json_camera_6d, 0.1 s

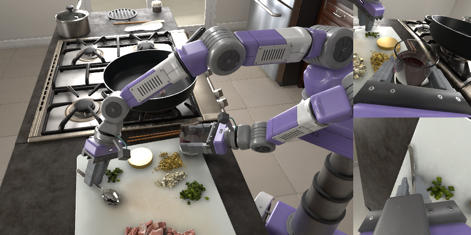R -231 171 826, -34 90 28, 54 -6 84, 21. L 39 64 921, -90 4 43, 32 -61 72, 75. Camera 691, -1 -77 -64
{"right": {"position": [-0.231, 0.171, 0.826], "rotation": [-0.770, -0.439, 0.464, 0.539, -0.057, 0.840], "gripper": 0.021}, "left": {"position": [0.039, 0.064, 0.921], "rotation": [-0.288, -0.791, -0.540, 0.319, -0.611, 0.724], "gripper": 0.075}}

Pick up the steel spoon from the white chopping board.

{"right": {"position": [-0.232, 0.174, 0.828], "rotation": [-0.769, -0.441, 0.462, 0.538, -0.055, 0.841], "gripper": 0.000}, "left": {"position": [0.038, 0.064, 0.921], "rotation": [-0.287, -0.791, -0.540, 0.321, -0.610, 0.724], "gripper": 0.065}}
